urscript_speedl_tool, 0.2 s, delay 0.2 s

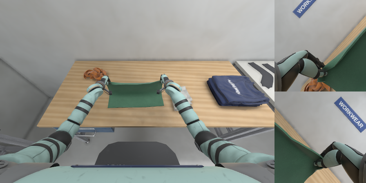R 182 567 523, -4 87 49, -8 -49 87, 0, tips 14 31 106, 14 43 105, 2 39 106. L -220 579 523, 4 87 49, -7 49 -87, 1, tips 14 -28 106, 20 -42 105, 2 -41 106. Base. Head 0 53. Camera 1529, 0 80 60, 100 0 0

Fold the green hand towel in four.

speedl(in_tool([0.000, 0.000, 0.000, 0.00, 0.00, 0.00]), a=5) # right
rq_move(255) # right
set_thumb([0.000, 0.000, 0.000]) # right
set_index([0.000, 0.000, 0.000]) # right
set_middle([0.000, 0.000, 0.000]) # right
speedl(in_tool([-0.001, 0.001, 0.002, 0.00, 0.00, 0.00]), a=5) # left
rq_move(255) # left
set_thumb([0.000, 0.000, 0.000]) # left
set_index([0.000, 0.000, 0.000]) # left
set_middle([0.000, 0.000, 0.000]) # left
set_base([0.000, 0.000, 0.00])
set_head([0.00, 0.00])
